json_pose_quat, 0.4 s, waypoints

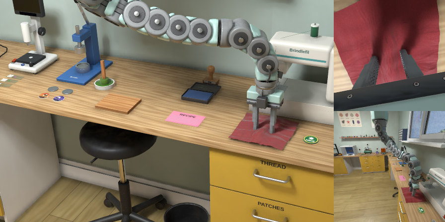R 628 278 13, 0 0 -100, 100 -1 0, 44. Camera 1068 -1290 996, -40 78 -49, 90 43 -5
{"arm": {"position": [0.628, 0.278, 0.013], "rotation": [0.000, 0.710, 0.704, 0.000], "gripper": 0.044}}

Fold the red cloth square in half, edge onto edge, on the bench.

{"arm": {"position": [0.626, 0.278, 0.010], "rotation": [0.000, 0.710, 0.704, -0.001], "gripper": 0.031}}
